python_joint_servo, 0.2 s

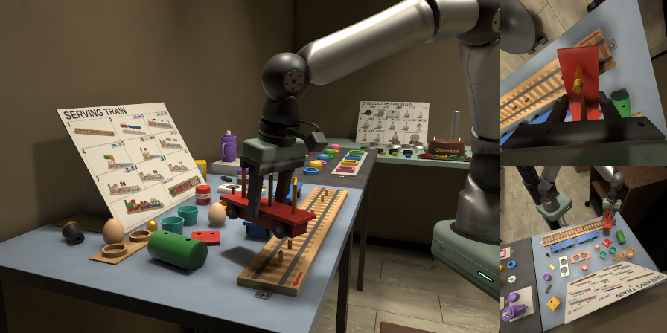R joints -39 34 -34 86 10 62 63, 603 118 111, 9 -15 -99, 84 54 0, 55. Torso joints 394. Camera 742 759 318, -16 -97 -20, -99 16 1
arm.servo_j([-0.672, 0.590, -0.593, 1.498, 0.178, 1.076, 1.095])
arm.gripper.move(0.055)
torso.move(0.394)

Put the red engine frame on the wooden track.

arm.servo_j([-0.718, 0.614, -0.658, 1.486, 0.208, 1.134, 1.353])
arm.gripper.move(0.046)
